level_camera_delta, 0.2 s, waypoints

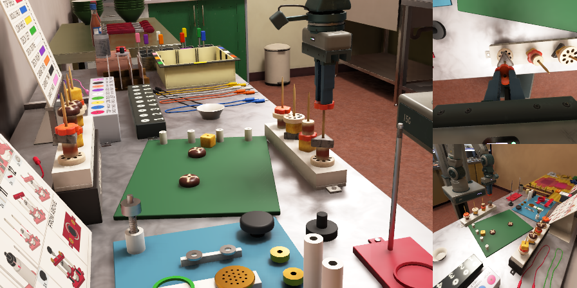R 187 251 903, 0 100 0, -22 0 98, 13. Base. Camera 422, -2 35 94, 100 5 0

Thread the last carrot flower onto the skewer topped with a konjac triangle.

R501522501500500499500 B500500500
